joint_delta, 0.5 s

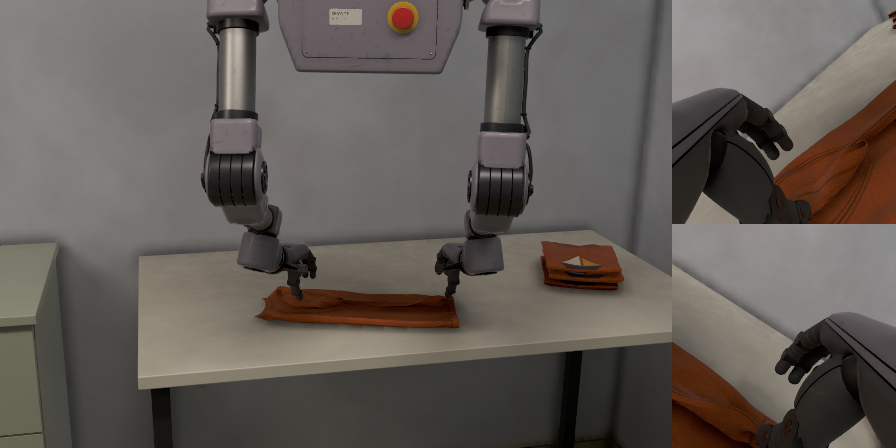R joints -19 -1 87 81 -14 -84, 382 -159 65, 46 16 -87, 86 17 49, 50, tips 15 14 125, 23 79 125, 5 79 125, -14 80 122, -35 80 109. L joints -28 -2 94 79 -16 -84, 317 152 70, 43 -17 -89, -86 21 -46, 50, tips 15 -14 125, 23 -79 126, 5 -80 125, -14 -79 122, -35 -80 110. Torso joints 699. Base. Camera -1452 -67 730, 96 8 -28, 9 -100 1

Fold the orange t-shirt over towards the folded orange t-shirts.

R491497584179364798500t500500500i500500500m500500500r500500500l500500500 L499515580237362759499t500500500i500500499m500500500r500501500l500500500 B500500500
